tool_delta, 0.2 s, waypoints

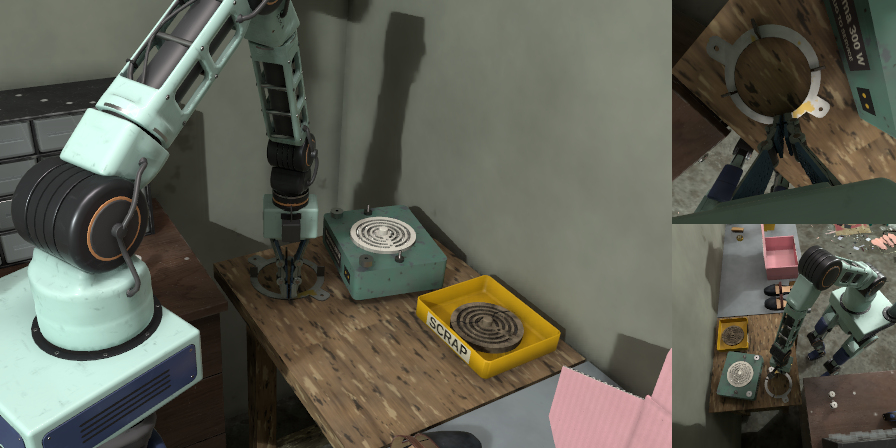R -53 765 1059, -1 100 0, 100 1 9, 3. Base. Camera 792, 2 51 86, 100 -5 0

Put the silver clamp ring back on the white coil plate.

R500500491500500501497 B500500500
